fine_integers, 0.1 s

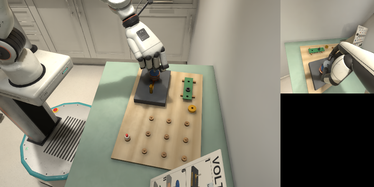R 657 144 109, 11 12 -99, 79 -62 1, 19, tips 25 38 154, 24 95 157, 9 63 96, -14 59 85, -31 57 77. Camera 829 -446 670, -25 59 -77, 94 33 -5
65693,14373,10922,-27651,-13436,-2323,1927,2452,3845,15447,2393,9524,15658,895,6280,9604,-1382,5908,8519,-3081,5692,7714

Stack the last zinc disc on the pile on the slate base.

65455,14323,10122,-27653,-13443,-2318,1565,2479,4053,15366,2401,9313,15507,897,6280,9616,-1391,5905,8520,-3046,5694,7727
